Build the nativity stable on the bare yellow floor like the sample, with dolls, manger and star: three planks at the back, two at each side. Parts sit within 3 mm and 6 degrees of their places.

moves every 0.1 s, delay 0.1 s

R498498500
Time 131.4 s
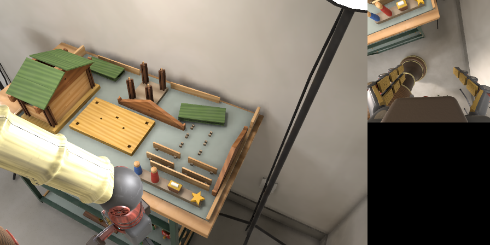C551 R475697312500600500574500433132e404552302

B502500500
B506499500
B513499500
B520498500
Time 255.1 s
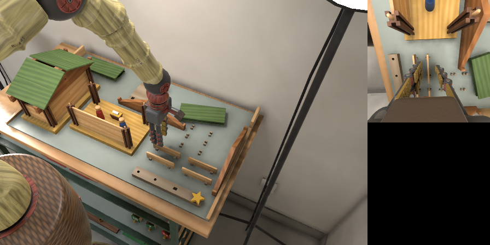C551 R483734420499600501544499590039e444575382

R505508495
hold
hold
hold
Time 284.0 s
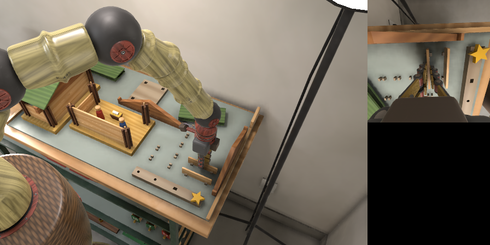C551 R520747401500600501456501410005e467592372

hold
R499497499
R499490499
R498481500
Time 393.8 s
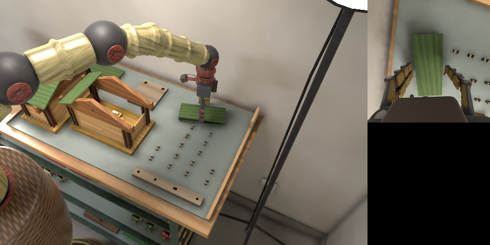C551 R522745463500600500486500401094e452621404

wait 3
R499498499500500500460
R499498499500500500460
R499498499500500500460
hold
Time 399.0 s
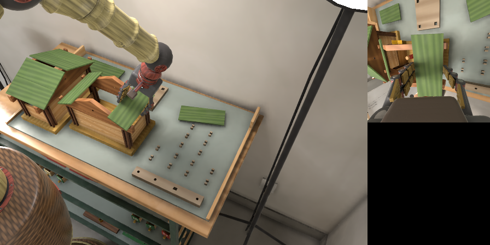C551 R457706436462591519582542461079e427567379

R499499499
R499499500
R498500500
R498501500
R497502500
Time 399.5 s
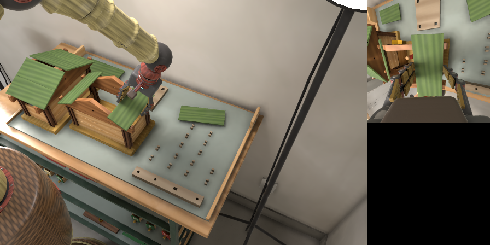C551 R457707436462591519582542461079e427567380

R497502500
R497503500
R498503500
R498503500
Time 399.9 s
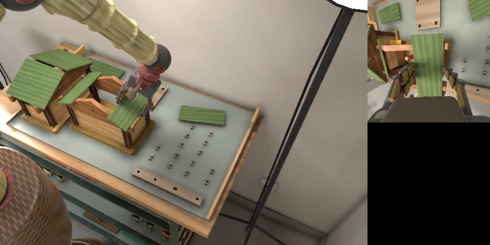C551 R456709437462591519582542461079e427568380

R498502500
R497502499
R498500499
hold
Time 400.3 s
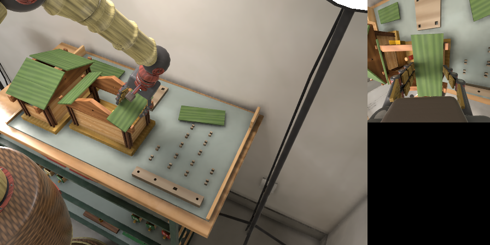C551 R456710437462591519582542461079e427569381

R500498499
hold
hold
hold
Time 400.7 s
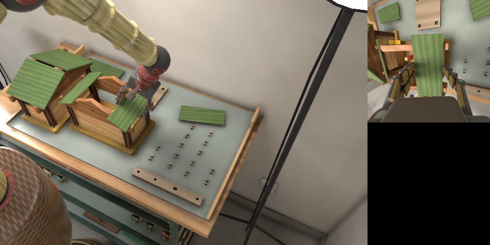C551 R456710437462591519582542461079e427569381

hold
hold
R499499499500500500515
hold
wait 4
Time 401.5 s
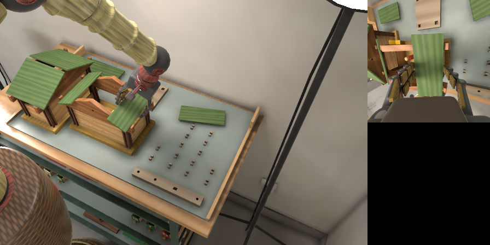C551 R456710437462591519582542461085e427569381

hold
hold
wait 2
R502492498
R504486497
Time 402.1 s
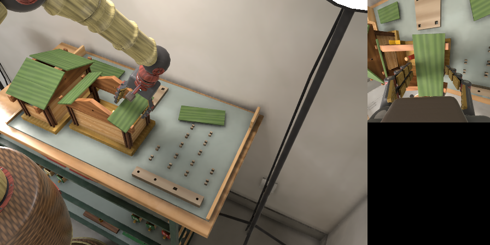C551 R456710437462591519582542461094e427569381

R504482497
R500482499500499500500
R495474508500495499500
R489467518499490498500
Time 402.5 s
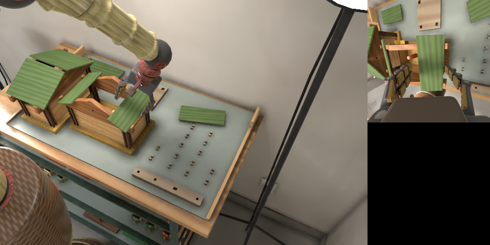C551 R457703437462591518582542461094e426566379

R481469532498484496500
R475478543498480494500
R471489552498476493500
R470495555499474493500
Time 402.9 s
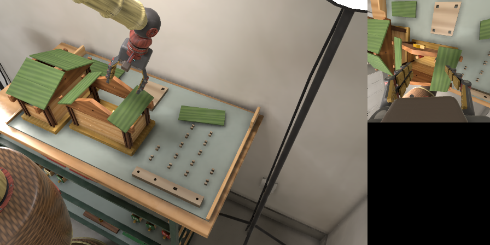C551 R449692451465593507592535481094e418562385

R469499556500473493500
R469499555501473493500
R469500554502473493500
R470499554503474493500
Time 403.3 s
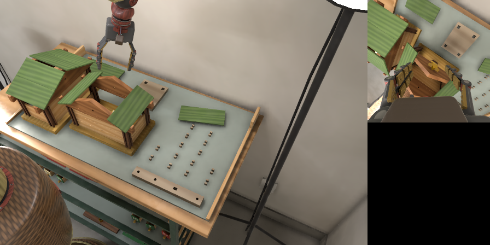C551 R436692475475597494595526518094e410567401

R470499554504474493500
R470499555504473494500
R470500555505473494500
R471501555506474494500
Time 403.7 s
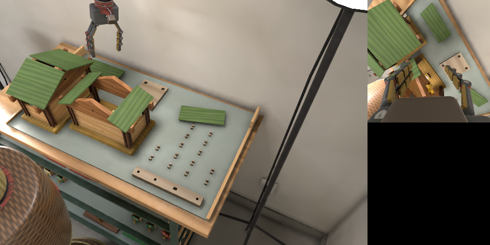C551 R424693499488599491583516554094e401575415

R471503553506475495500
R472509550506476496500
R477522544506479497500
R482534535506483498500
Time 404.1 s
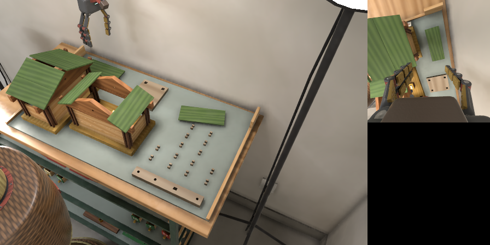C551 R411696521497600495559506581094e392586427

R487543524505487498500
R491545516504491499500
R496547507
R500548501502499500500
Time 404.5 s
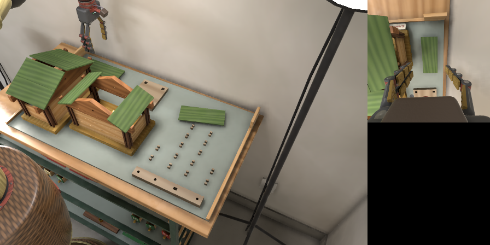C551 R406714532500600499544501590094e388601436

R501548497
R501546497
R501542497
R501536497
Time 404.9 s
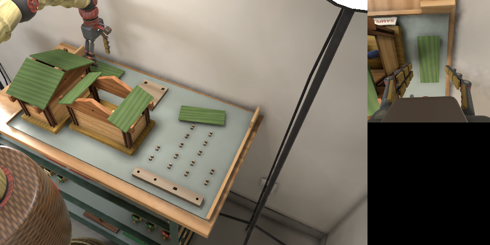C551 R406734532500600499543500590094e389613440

R501525497
R501514498
R500505498
hold
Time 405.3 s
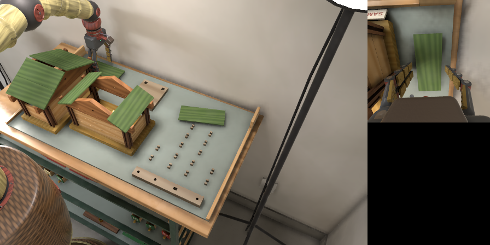C551 R406744532500600500544500590094e389622441

hold
hold
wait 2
R501497497
hold
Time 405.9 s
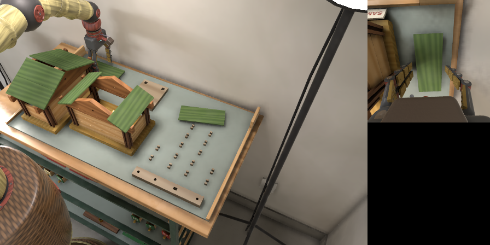C551 R406745532500600500544500590094e389622442

hold
hold
R499503500
R498507501501501501500
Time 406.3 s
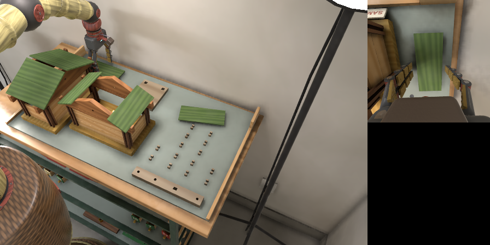C551 R406744532500600500544500590094e390622441

R498510500
R499506500
R500503499
hold
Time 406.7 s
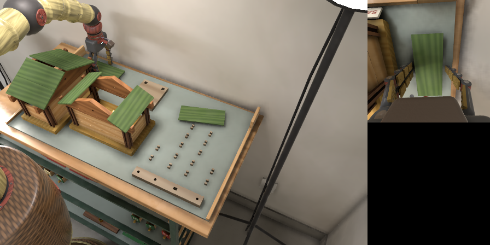C551 R406749533499600501545500590094e390625442

hold
hold
R500498498500500500460
R500498498500500500460
R500498498500500500460
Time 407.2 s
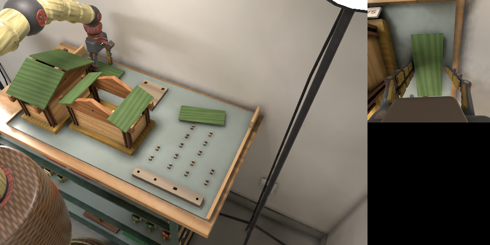C551 R406749533499600501545500590094e390626442

hold
hold
R499497498500500500460
R499497498500500500460
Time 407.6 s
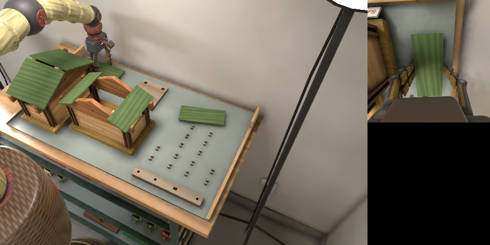C551 R406749533499600501545500590080e390626442

R500497498500500500490
R500497498500500500490
R500498498501500500490
R500494498
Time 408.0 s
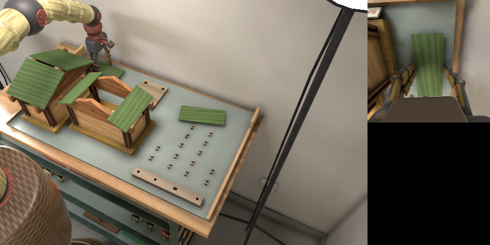C551 R406749533499600500545500590079e390626442

R500486498
R500472499
R500457498
R500446498
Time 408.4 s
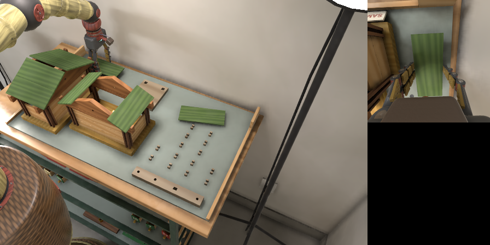C551 R406742533500600501545499590079e389621441

R500441498
R501440497
R501440497499501500500
R502446491500505499500
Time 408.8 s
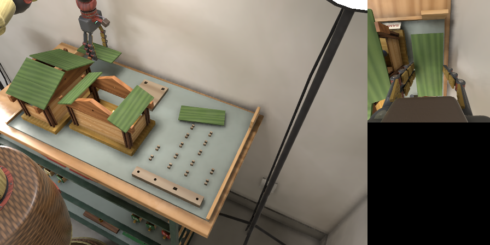C551 R406719532500600502545499590079e389606437

R503455482501510498500
R505465470503516498500
R508474459505522497500
R509482451505527495500
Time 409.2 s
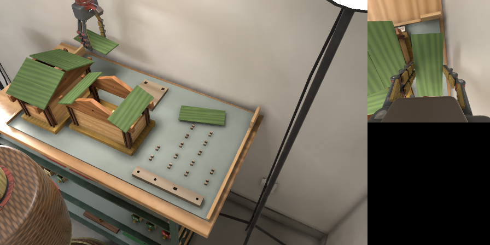C551 R407704526502600504556496583079e388588429

R509486447505529494500
R509486447504530493500
R510487447503530493500
R510487448502530492500
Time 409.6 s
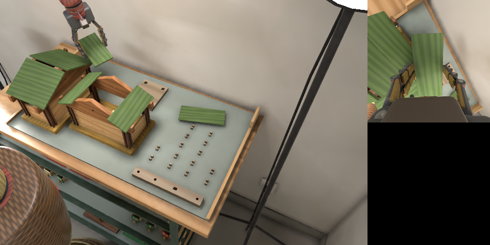C551 R411697502514598510586483548079e385570413

R510487447501530492500
R510486446501530492500
R511486446500530491500
R510486447499530491500
